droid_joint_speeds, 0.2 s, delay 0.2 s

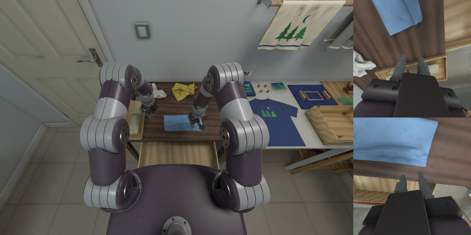R joints -11 43 20 99 -1 17 -7, 442 -116 872, 2 0 -100, 32 -95 1, 31. L joints -4 44 20 85 0 30 -113, 499 155 902, 1 0 -100, -89 46 -1, 32. Torso joints 765. Base. Head 0 57. Camera 14 0 1627, 54 0 -84, 0 -100 0

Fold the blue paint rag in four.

[-0.20, -0.42, 0.80, -0.26, -1.59, -0.40, 2.04, 0.67, -0.20, 0.25, -0.08, -0.29, -0.01, 0.09, -0.41, 0.66, 0.000, 0.000, 0.000, 0.00, 0.00, 0.00]
